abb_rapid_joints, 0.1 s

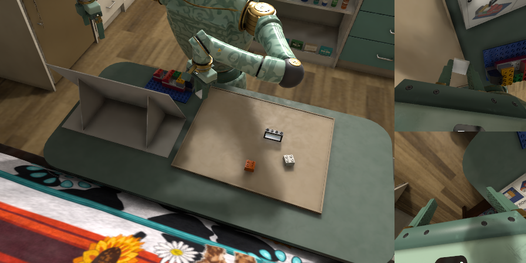R joints 139 74 -90 124 -120 134 -157, 455 -332 183, 0 0 -100, 35 94 0, 110. L joints 113 45 -79 126 140 -124 -78, 476 169 99, 0 1 -100, -38 -93 -1, 31. Torso joints 91. Base. Camera 1272 590 957, -56 -31 -77, -50 87 2
T_ROB_R: MoveAbsJ [138.6,73.8,-90.1,123.7,-120.3,134.1,-157.0], vmax, fine, tool0;
T_ROB_R: g_MoveTo 110.0;
T_ROB_L: MoveAbsJ [112.9,45.1,-78.6,125.5,139.5,-124.2,-77.9], vmax, fine, tool0;
T_ROB_L: g_MoveTo 30.7;
Set_torso [90.9];
Set_base [0.0,0.0,0.0];

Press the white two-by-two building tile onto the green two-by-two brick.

T_ROB_L: MoveAbsJ [114.0,40.3,-78.1,126.5,141.8,-125.1,-80.9], vmax, fine, tool0;
T_ROB_L: g_MoveTo 0.0;
